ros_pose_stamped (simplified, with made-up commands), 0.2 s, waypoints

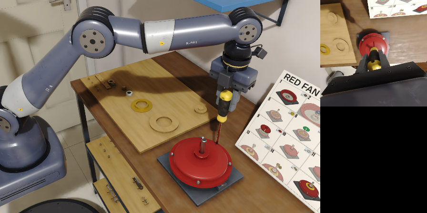R 567 -344 245, 0 0 -100, 21 -98 0, 31. Base. Camera 52 -738 715, 46 63 -62, 82 -57 3
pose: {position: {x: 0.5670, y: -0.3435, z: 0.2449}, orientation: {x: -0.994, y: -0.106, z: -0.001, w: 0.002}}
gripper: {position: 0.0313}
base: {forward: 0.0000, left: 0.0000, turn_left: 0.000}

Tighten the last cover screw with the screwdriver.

pose: {position: {x: 0.5676, y: -0.3351, z: 0.2461}, orientation: {x: -0.949, y: -0.314, z: 0.000, w: 0.002}}
gripper: {position: 0.0218}
base: {forward: 0.0000, left: -0.0002, turn_left: 0.000}
